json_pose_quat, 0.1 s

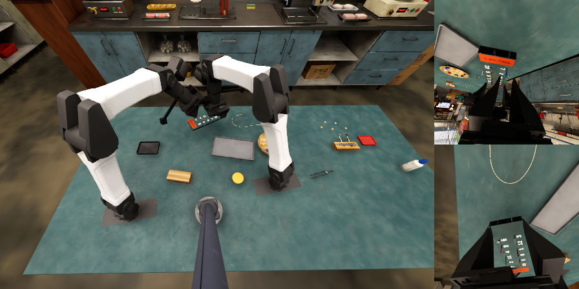R 426 -133 914, -1 4 -100, -95 -32 0, 60. L 404 2 947, 19 -53 -83, 95 32 1, 24. Camera -92 -13 1451, 53 -10 -84, -19 -98 0
{"right": {"position": [0.426, -0.133, 0.914], "rotation": [0.013, -0.811, 0.584, 0.014], "gripper": 0.060}, "left": {"position": [0.404, 0.002, 0.947], "rotation": [0.242, 0.560, 0.775, -0.168], "gripper": 0.024}}

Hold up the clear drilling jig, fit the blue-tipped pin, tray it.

{"right": {"gripper": 0.050}, "left": {"position": [0.403, 0.002, 0.936], "rotation": [0.241, 0.555, 0.779, -0.166]}}
